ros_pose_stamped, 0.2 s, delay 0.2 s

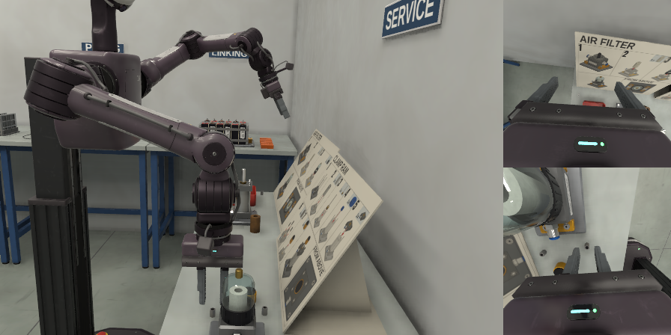R 427 -529 42, 0 0 -100, -100 -2 0, 28. L 611 250 324, 45 2 -89, 4 -100 0, 110. Base. Camera 485 -1217 462, 1 97 -23, 100 0 4
right_pose: {position: {x: 0.4268, y: -0.5293, z: 0.0416}, orientation: {x: -0.715, y: 0.699, z: -0.001, w: 0.002}}
right_gripper: {position: 0.0277}
left_pose: {position: {x: 0.6109, y: 0.2505, z: 0.3236}, orientation: {x: -0.972, y: -0.021, z: -0.234, w: 0.004}}
left_gripper: {position: 0.1100}
base: {forward: 0.0000, left: 0.0000, turn_left: 0.000}

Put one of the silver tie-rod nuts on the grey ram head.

right_pose: {position: {x: 0.4256, y: -0.5322, z: 0.0368}, orientation: {x: -0.712, y: 0.702, z: 0.000, w: 0.000}}
left_pose: {position: {x: 0.6104, y: 0.2508, z: 0.3239}, orientation: {x: -0.972, y: -0.021, z: -0.234, w: 0.004}}
